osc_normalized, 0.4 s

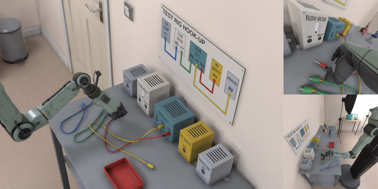R 616 -55 32, 25 9 -96, 36 -93 0, 16, tips 22 32 129, 23 81 130, 8 53 89, -13 48 80. Base. Camera -99 -1202 1366, 45 59 -67, 80 -60 1

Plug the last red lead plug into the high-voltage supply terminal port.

[0.045, 0.028, -0.045, 0.000, 0.000, -0.055, 0.72, 0.000, 0.000, 0.000, 0.000, 0.000, 0.000, 0.000, 0.000, 0.000, 0.000, 0.000, 0.000, 0.000, 0.000, 0.000]
